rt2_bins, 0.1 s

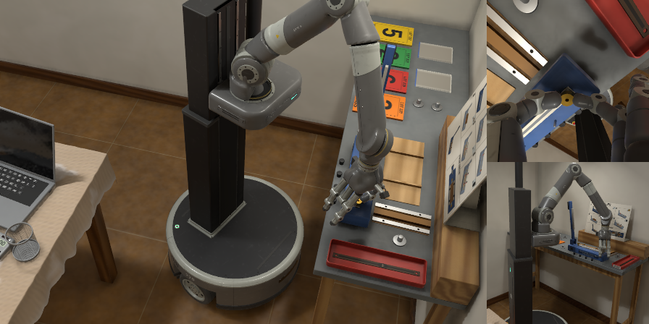R 528 -62 72, 0 0 -100, -44 -90 0, 15, tips 0 -21 157, 30 105 172, 0 17 159, -30 94 176. Base. Camera 921 -1196 1495, -40 54 -74, 79 62 2

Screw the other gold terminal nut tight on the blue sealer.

0 128 128 128 128 128 150 227 128 126 129 128 128 128 128 131 129 128 128 128 128 128 128
